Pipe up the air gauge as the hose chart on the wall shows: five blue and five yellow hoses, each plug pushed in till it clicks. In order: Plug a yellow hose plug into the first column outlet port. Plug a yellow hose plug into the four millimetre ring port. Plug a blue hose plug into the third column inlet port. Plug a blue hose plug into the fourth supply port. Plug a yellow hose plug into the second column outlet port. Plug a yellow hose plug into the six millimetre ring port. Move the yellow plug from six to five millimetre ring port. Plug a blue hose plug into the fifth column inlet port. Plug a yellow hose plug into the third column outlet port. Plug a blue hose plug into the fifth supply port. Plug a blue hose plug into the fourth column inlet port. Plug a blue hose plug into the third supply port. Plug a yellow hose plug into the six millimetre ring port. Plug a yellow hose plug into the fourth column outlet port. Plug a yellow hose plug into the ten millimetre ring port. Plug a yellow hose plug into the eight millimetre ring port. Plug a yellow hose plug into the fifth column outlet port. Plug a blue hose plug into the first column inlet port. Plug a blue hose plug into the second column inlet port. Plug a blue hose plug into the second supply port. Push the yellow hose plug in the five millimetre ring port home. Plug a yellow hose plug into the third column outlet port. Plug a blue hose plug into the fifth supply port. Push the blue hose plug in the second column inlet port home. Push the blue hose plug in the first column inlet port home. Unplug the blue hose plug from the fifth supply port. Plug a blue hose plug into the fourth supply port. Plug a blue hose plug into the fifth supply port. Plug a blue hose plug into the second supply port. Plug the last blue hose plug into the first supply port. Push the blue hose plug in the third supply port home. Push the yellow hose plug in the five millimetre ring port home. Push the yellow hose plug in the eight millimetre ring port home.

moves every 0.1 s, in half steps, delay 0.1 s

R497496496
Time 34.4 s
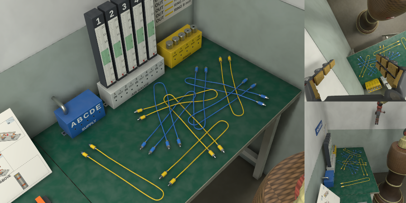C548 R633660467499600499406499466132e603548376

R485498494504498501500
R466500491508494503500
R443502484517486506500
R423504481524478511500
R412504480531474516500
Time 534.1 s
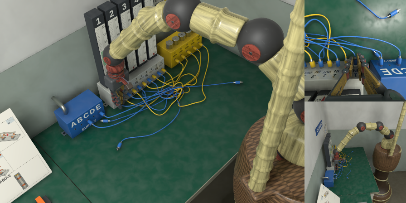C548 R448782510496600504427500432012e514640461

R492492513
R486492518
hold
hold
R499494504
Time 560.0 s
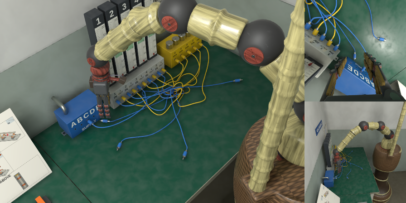C548 R436771494495600499493499400057e510636452

hold
hold
hold
hold
hold
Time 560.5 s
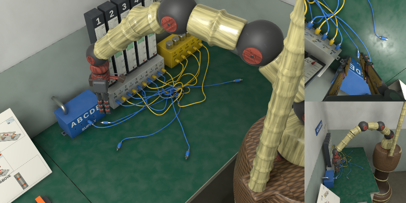C548 R435771495495600500493499400032e510636453

hold
hold
hold
R501518492502502500538
R500542486502506500500
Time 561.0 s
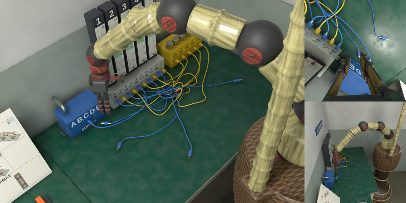C548 R435771496495600500493499400032e510636453

R501564482500508498500
R500566484500510498500
R502560488502508498500
R503542494
R504518497
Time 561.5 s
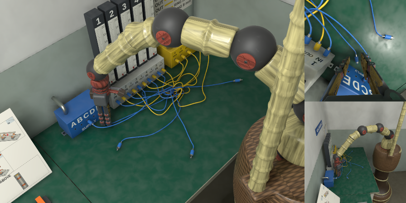C548 R434787492498600501486500401042e506647452

hold
hold
R504498497500500500460
R502498498500500500460
R502496500500500500460
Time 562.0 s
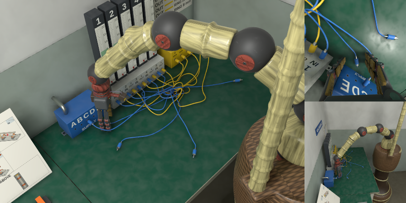C548 R435790492497600501486501401070e505649452

R502496500500500500460
hold
R504496497500500502460
R504494497500500502460
R504494499500500500460
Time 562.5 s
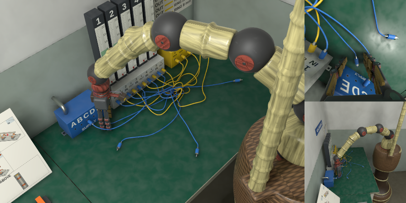C548 R434790492497600501486501401055e505650452

R502496500500500500460
R502496500500500500463
hold
hold
hold
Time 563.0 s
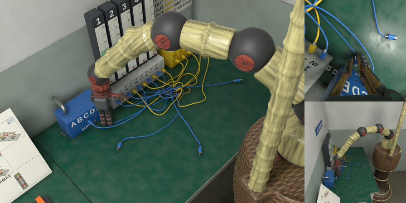C548 R435790492497600501486500401014e505650452

hold
R502496498
hold
hold
hold
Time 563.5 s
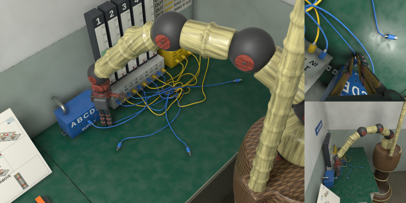C548 R434790492497600501486500401012e505650452

hold
hold
hold
hold
hold
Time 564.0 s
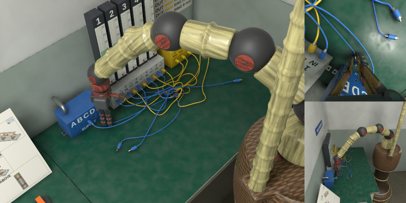C548 R434790492497600501486500401012e505650452

hold
hold
hold
hold
hold
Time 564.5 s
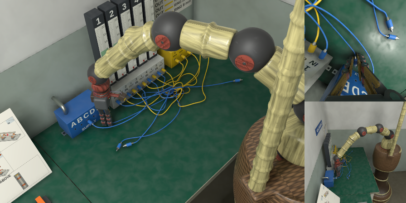C548 R434790492497600501486500401012e505650452

hold
hold
hold
hold
hold
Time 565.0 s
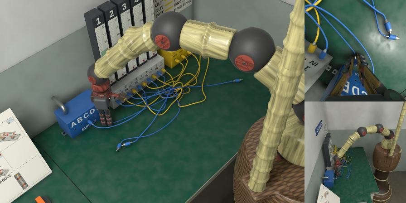C548 R434790492497600501486500401012e505650452

hold
hold
R501478496500506500500
R499462494500516500500
R493458491500536500500
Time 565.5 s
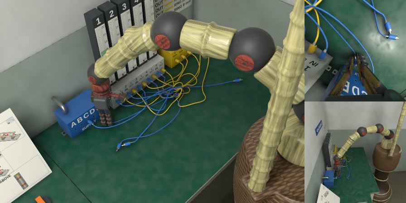C548 R435789492497600501484500401012e505649452

R490470485500556500500
R486478484500566500500
R483480482498564500500
R481484482498548502500
R484486484500530502500
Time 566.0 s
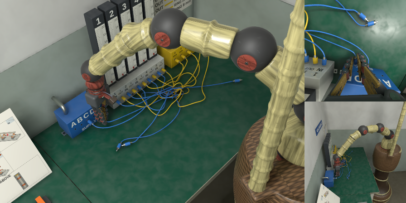C548 R431782488499600502439501420012e504645449

R490490487500514500500
R497492492
R499496496
hold
hold
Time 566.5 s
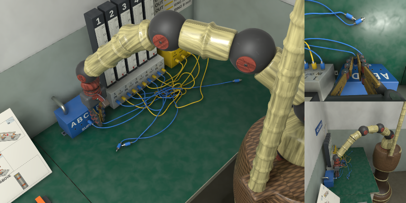C548 R428780486499600502429501429012e503645447

hold
R498494502500502502500
R493494507498504500500
R491496509498502500500
R491496509
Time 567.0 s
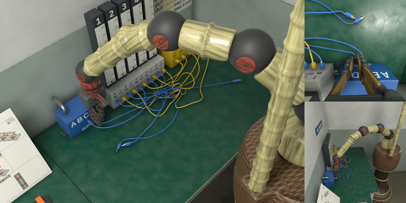C548 R427780487499600502428500430012e503646448

R491494509
R488490512
R484490516
R482490519
R482490517
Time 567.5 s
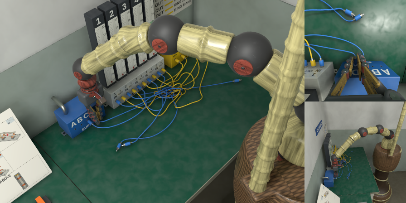C548 R425780489500600500428500430012e502650449

R489490510
R496492501
R503494494
R505494493
hold
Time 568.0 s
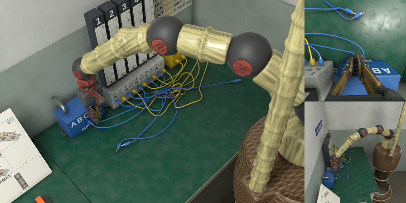C548 R424781489499600501428500430012e502650449

hold
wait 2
R503494495500500500510
R503494495500500500505
hold
hold
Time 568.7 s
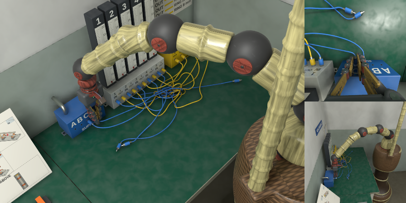C548 R424781489499600502428500430012e502649449

hold
hold
R504496497
hold
hold
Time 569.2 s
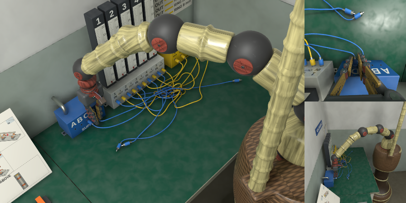C548 R425780489499600502428500430018e502649449

hold
hold
hold
hold
hold
